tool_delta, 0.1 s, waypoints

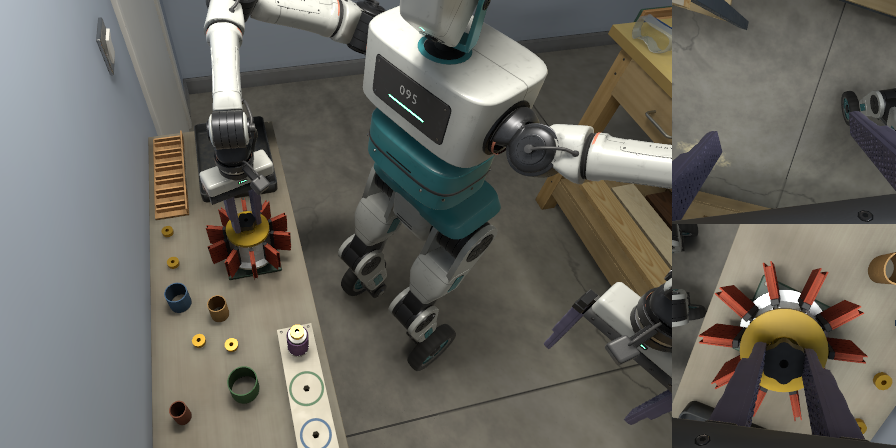R -160 825 614, 0 100 0, -86 0 -51, 36. L 399 685 244, 0 100 0, -62 0 79, 128. Base. Camera 1812, 3 80 60, 100 -4 0

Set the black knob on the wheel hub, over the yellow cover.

R499500500500500502514 L500500500 B500500500
